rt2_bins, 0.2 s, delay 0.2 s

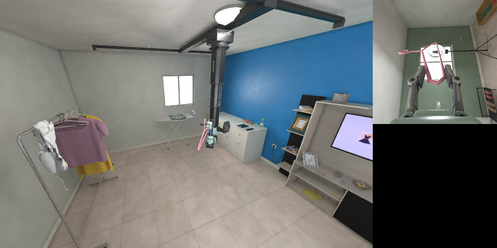R 372 -447 1438, 63 -78 0, 0 0 -100, 44. Base. Camera 1256 -1216 1938, -81 48 -36, 51 86 -2

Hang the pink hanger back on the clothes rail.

0 128 128 128 128 128 128 162 127 123 126
